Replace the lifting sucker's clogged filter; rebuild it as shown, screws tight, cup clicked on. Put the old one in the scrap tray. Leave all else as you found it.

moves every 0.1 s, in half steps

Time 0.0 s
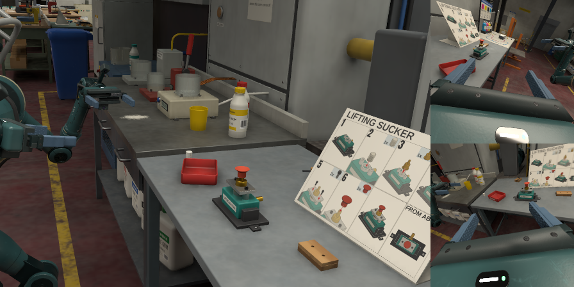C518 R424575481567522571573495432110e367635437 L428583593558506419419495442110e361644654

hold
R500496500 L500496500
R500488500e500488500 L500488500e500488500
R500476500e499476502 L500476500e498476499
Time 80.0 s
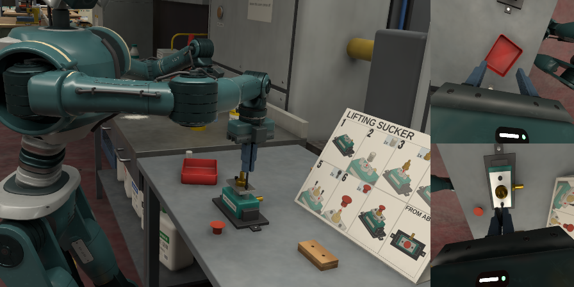C518 R526604517500600500578500563005e495544448 L498592583508598481407500462064e447567646

R501500498499382497500
R501500498499382497500
R501500498499382497500
R501500498501382498500
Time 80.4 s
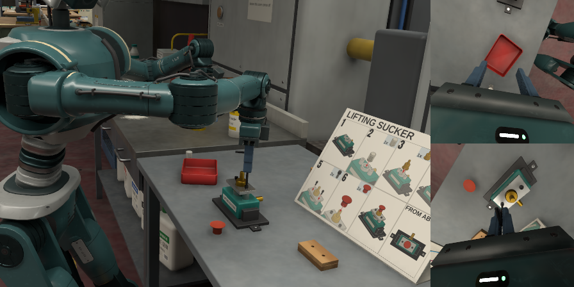C518 R526604517500600500501500600005e495545448 L498592583508598480407500462064e447567646

R501500498501382498500
R503500499499384497500
R503500499499392497500e501494506
R500500500498432499500
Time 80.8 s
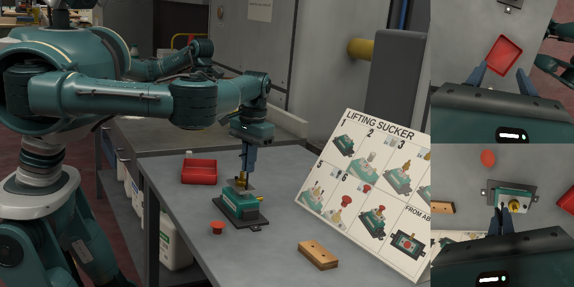C518 R527604517500600500424500565005e495545448 L498592583508598481407500462064e447568646

hold
R500500500500496500500
hold
hold
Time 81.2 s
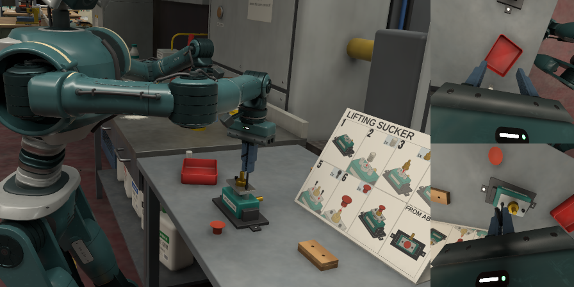C518 R527604517500600500418500557005e495545448 L498592583508598480408500462064e447568646

R500486500
R500466500500502500500
R499444497500508500500
R500432493500520500500
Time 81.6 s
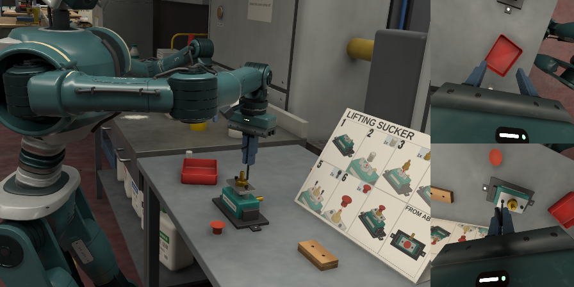C518 R527599517500600500419500558005e494541448 L498592583508598480407500462064e447568646

R503446483500548500500
R503468476500574500500 L502500497
R504488472499586502500 L508504479e523502489
R505496470499588502500 L518506459e543506480
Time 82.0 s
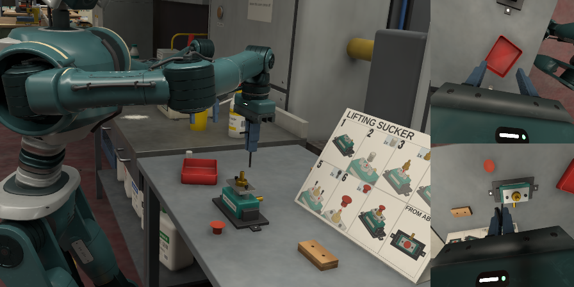C518 R527589512500600500457500590005e493537444 L498592581508598481407500462064e449568645

R505502470501588503500 L529508434e569508465
R505502470502590501500 L539512411500498500500e587508451
R505502470500590500500 L546512399e595508434
R506500471499588502500 L548512393e593504426
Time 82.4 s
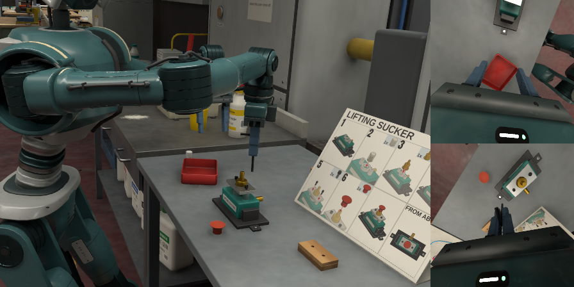C518 R528589505500600500523500597005e492536439 L506594564508598481408500461064e467570634

R505500473499590502500 L549514391e586506419
R504502472500588500500 L548514393
R504502472500588500500 L547514390498498499500
R505502470499590502500 L547514390
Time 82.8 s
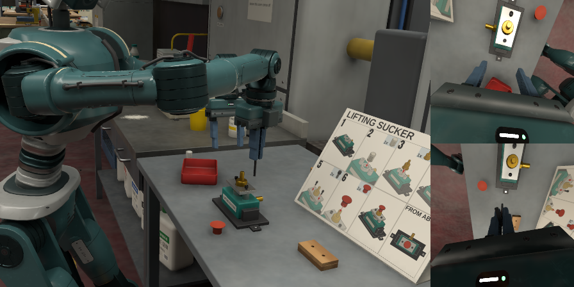C518 R529589499500600500579500561005e490535434 L516597540508598481408500461064e484572615

R505502470499590502500e491492480 L547516397
R505502470500590500500e489488479 L543518409
R504500472500590500500 L526528443
R504500472499590502500 L507534474500500500500
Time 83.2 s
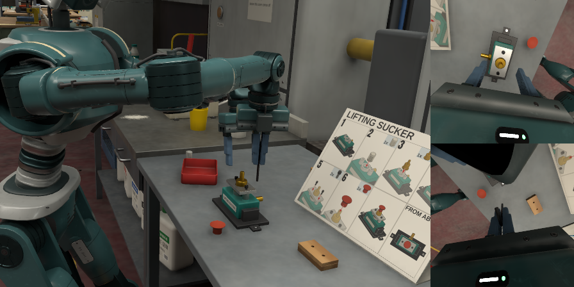C518 R530590492500600500600500498005e488533429 L524602521508598481408500461064e492573598

R504500472499590502500 L502524497
R504502472500590500500
R505502470500590500500
R505502470499590502500
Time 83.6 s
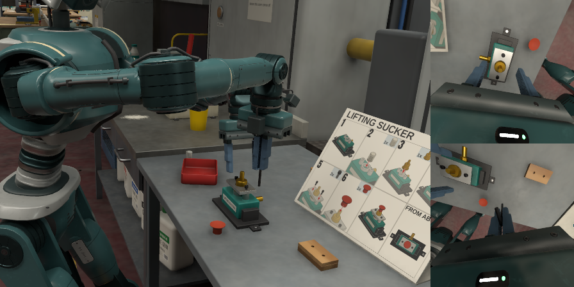C518 R531590486500600500576500435005e486533425 L525605520508598481408500460064e491574597

R505500473501590503500
R505500473500588500500e489490484
R505502470500590500500e489488484
R505502470500590500500e489492484
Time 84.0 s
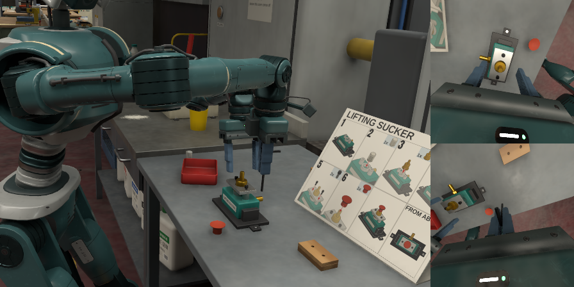C518 R532590480500600500518500402005e483531422 L525605520508598481408500460064e491574597

R505502470499588502500e490494486
R504502472499588502500
R504500472502590501500
R504500472502590501500
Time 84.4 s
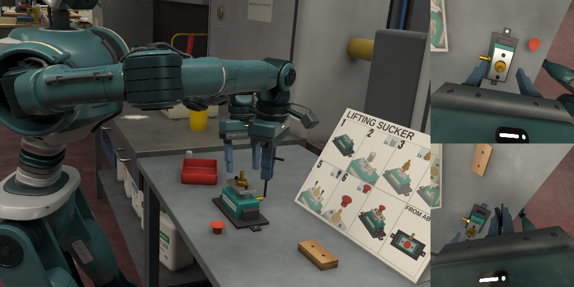C518 R533591473500600500452500412005e481530418 L525605521508598481408500460064e491574597

R505502470499588502500
R506502471499588502500
R506502471500590500500
R504502472500590500500e489490488
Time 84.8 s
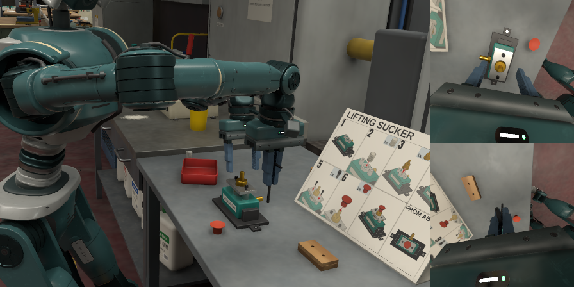C518 R534591467500600500407500462005e479530415 L525605521508598481408500460064e491574597

R504500472499588502500
R504500472499588502500
R504502472502586501500
R504502474502578501500
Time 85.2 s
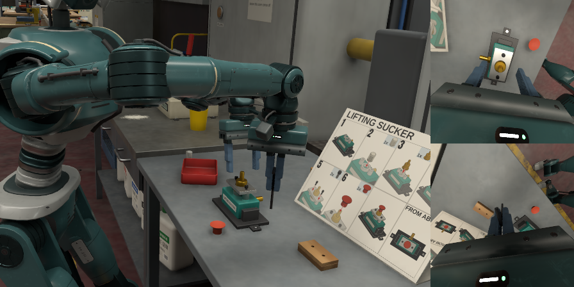C518 R535591460500600500404500527005e476528413 L525605520508598481408500460064e491574597

R503502480500560500500
R501500487499540502500
R501500494499520502500
R501500498500506500500
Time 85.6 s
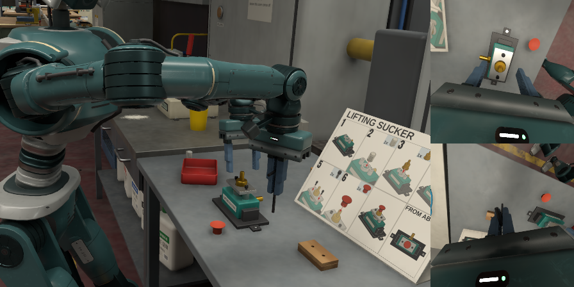C518 R536591457500600500418500557005e476528412 L525605520508598481408500460064e491574597

hold
hold
L500514504500502500500
L500530507500504500500
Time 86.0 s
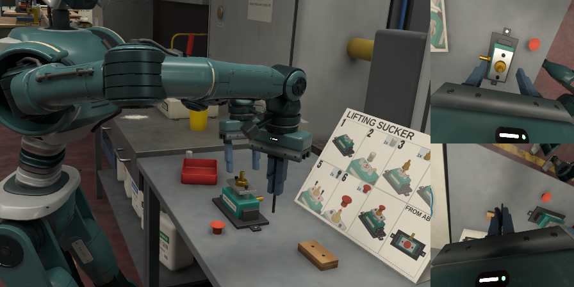C518 R536592457500600500418500557005e475528412 L525606521508598481408500461064e491574598

L499544509500504500500
L499546506498504499500
L500540504
L501526503
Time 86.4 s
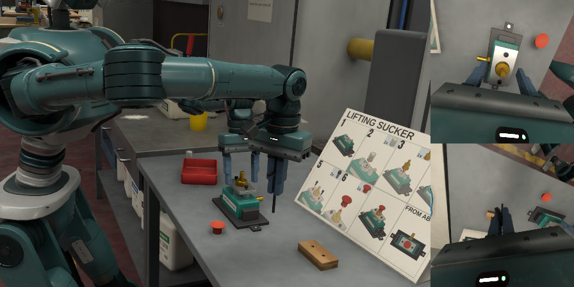C518 R536592457500600500418500557005e475528412 L524615522508598480407500463064e488578600

L500512500
hold
hold
L500500500500500500460
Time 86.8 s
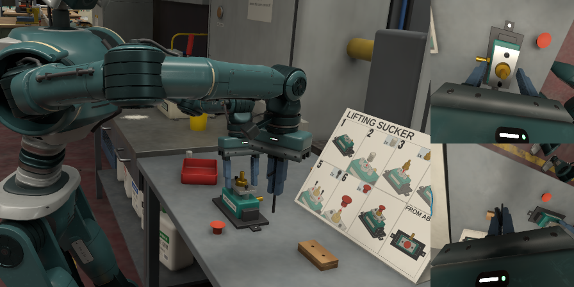C518 R536592457500600500418500557005e475528412 L524617522508598480407500463064e488579600

L500500500500500500460
L500500500500500500460
L500500500500500500460
L500500500500500500490
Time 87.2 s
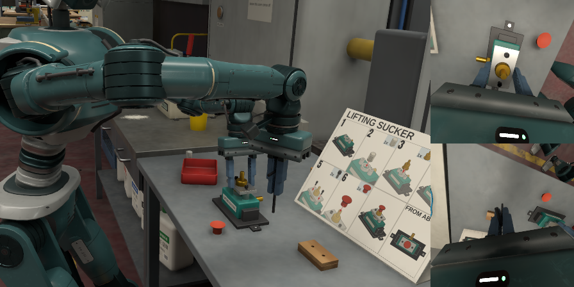C518 R536592457500600500418500557005e475528412 L524617522508598480407500463047e488579600

L500500500500500500490
L500500500500500500490
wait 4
L500488500
L500474500
L500466500
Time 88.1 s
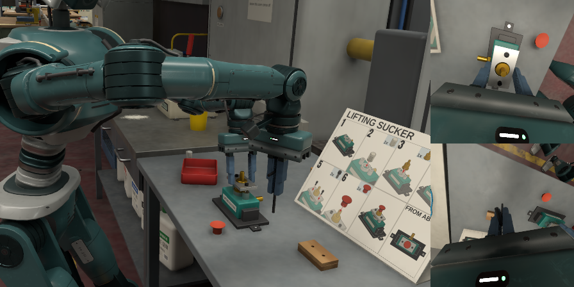C518 R536592457500600500418500557005e475528412 L525613522508598480407500463047e489578600

L500462500
L494450501
L485442505
L451468519
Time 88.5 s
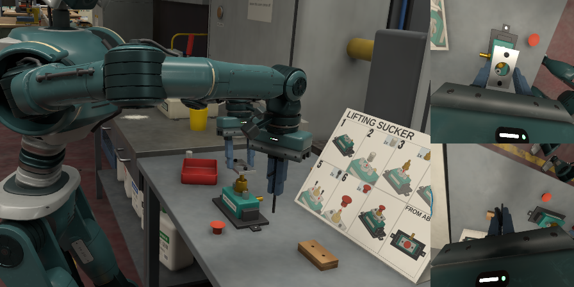C518 R536592457500600500418500557005e475528412 L522603523509598480407501463047e490573600

L416512533e470526545
L406552538502500501500
L410576536
L411584534
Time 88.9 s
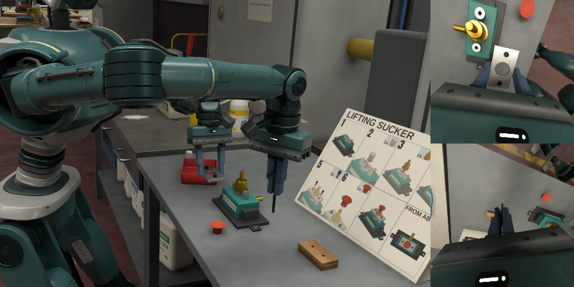C518 R536592457500600500418500557005e475528412 L502615531508598481407501463047e482581611

L416584533
L439584523
L468576513
L487556506
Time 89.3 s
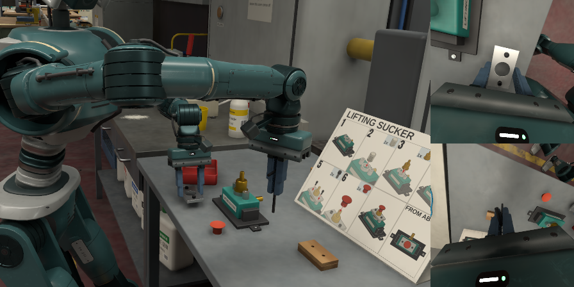C518 R536592457500600500418500557005e475528412 L491632536508598480407500463047e471588619

L496534502
L500516500
hold
L500502500
hold
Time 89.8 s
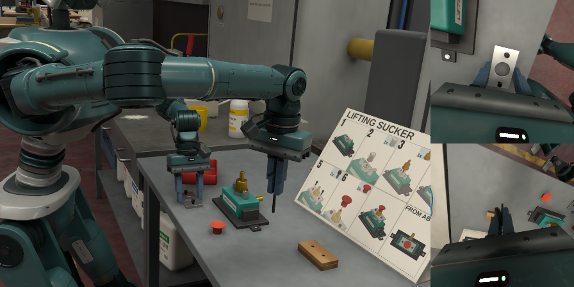C518 R536592457500600500418500557005e475528412 L490635536508598480407500463047e469589620

hold
L500500500
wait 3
L500500500500500500517
hold
hold
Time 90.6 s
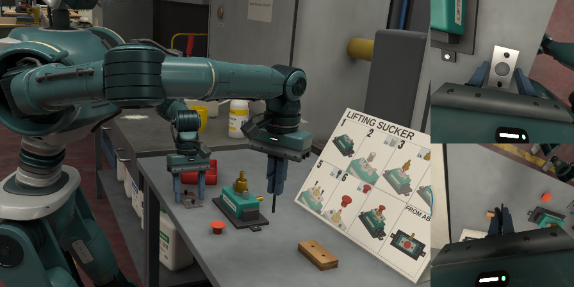C518 R536592457500600500418500557005e475528412 L490635536508598480407500463062e469589620

hold
L500492500
L501474498
L508450495500496500482
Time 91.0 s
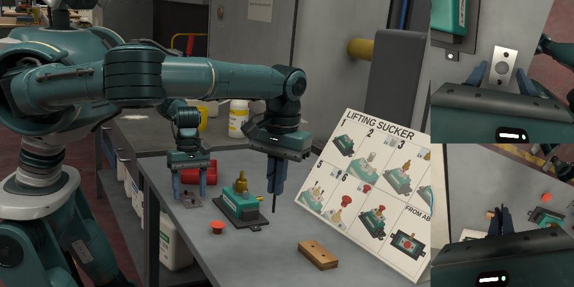C518 R536592457500600500418500557005e475528412 L491631535508598480407500463064e470589620

L522428490498488499500
L541416483497476498500
L565412475496462495500
L580414470494454494500
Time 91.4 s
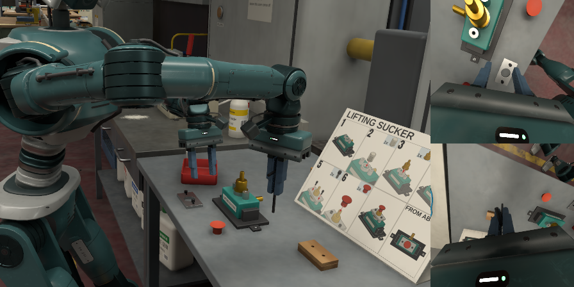C518 R536592457500600500418500557005e475528412 L502612531515597480418501443046e478584614

L584416467493452493500
L587424467494450491500e552448454
L589450466493452493500e544452456
L582478471493462493500
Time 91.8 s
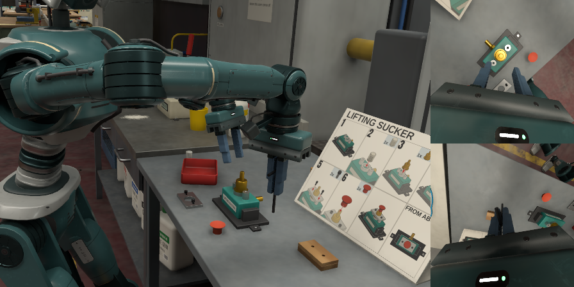C518 R536592457500600500418500557005e475528412 L521599524526595482443500418046e489575603

L548512483496478495500
L518528494
L503522499
L499508502498500499500
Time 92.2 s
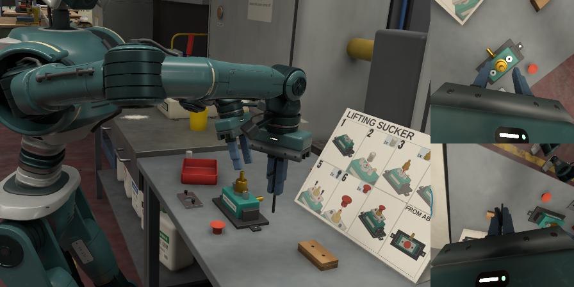C518 R536592457500600500418500557005e475528412 L525602522529594483448500414046e489576600

hold
hold
hold
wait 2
L498518499
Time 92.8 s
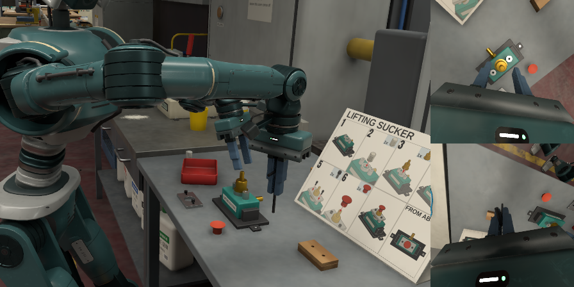C518 R536592457500600500418500557005e475528412 L525603522529594482449500414046e489576601

L499536497
L501550498
L500554500501500498500
L499546502
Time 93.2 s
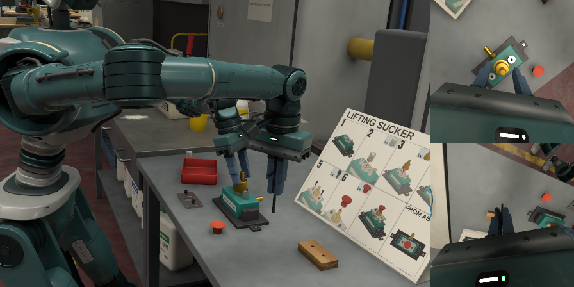C518 R536592457500600500418500557005e475528412 L525613522530594483448500414046e487580601

L500530500
L500516500
L500504500
hold
L500500500500500500460
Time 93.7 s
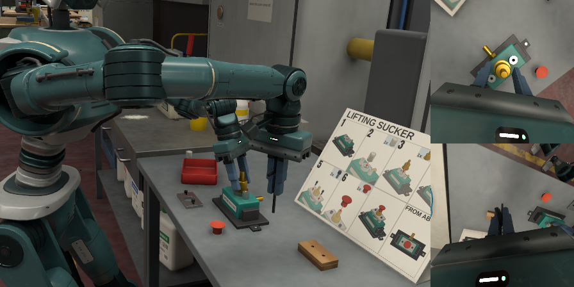C518 R536592457500600500418500557005e475528412 L525616522530594483448500414046e486582602

L500500500500500500460
L500498500500500500460
L500498500500500500467
hold
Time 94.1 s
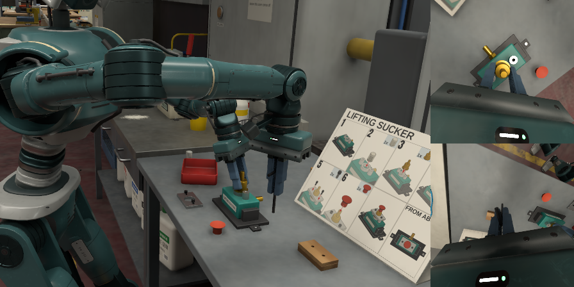C518 R536592457500600500418500557005e475528412 L525616522530594483448500414029e486582602

hold
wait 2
L500488500
L500474500
L499466497
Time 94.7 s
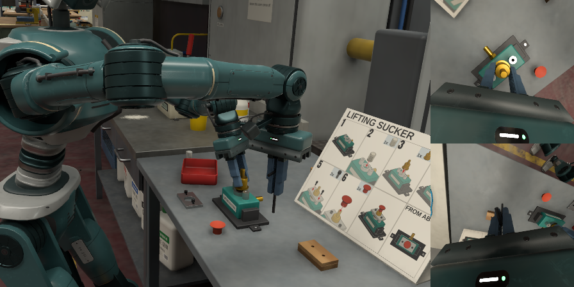C518 R536592457500600500418500557005e475528412 L525614522530594483448500414029e486581602

L499464502
L498460522
L497462550
L495490577
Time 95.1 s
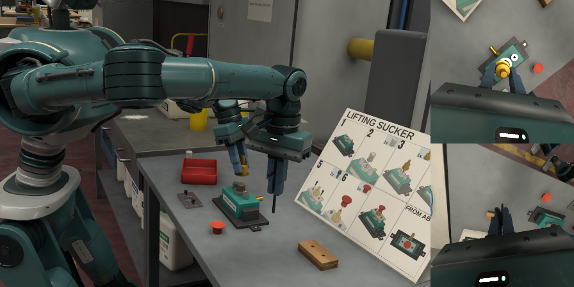C518 R536592457500600500418500557005e475528412 L524606527530594483449501414029e486577606

L494524600
L492550608
L493558606
L493560602
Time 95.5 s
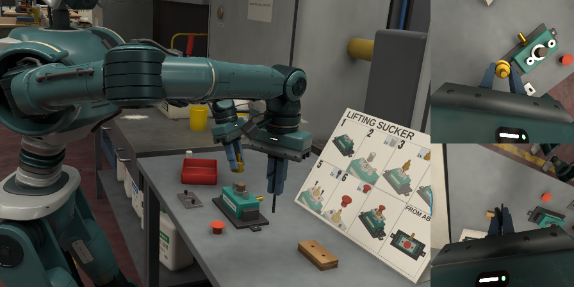C518 R536592457500600500418500557005e475528412 L523614550530594483448500414029e473578625

L493560595
L495562565
L496564533
L498550511
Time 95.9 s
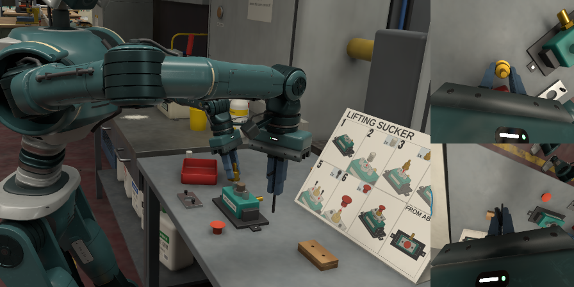C518 R536592457500600500418500557005e475528412 L522628564529594482448500414029e461578634

L501530503
L500514500
hold
hold
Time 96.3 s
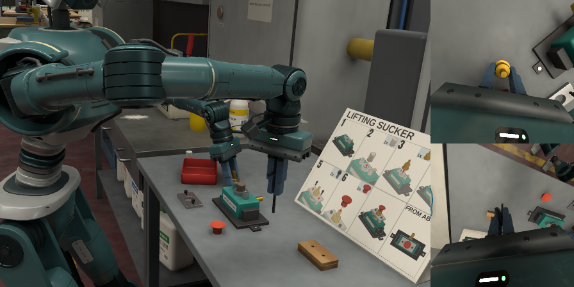C518 R536592457500600500418500557005e475528412 L522633564529594483448500414029e460580634

hold
L501500498500500500517
hold
hold
hold
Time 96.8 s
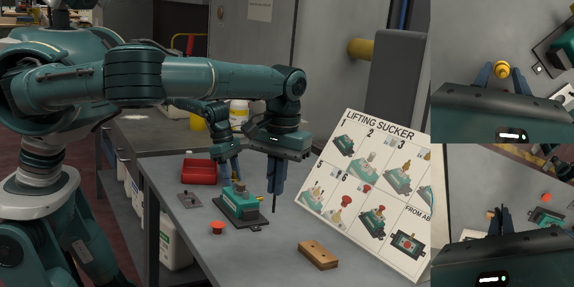C518 R536592457500600500418500557005e475528412 L522633564529594483448500414046e461580634

L500488500
L500470500
L500448500
L500428500
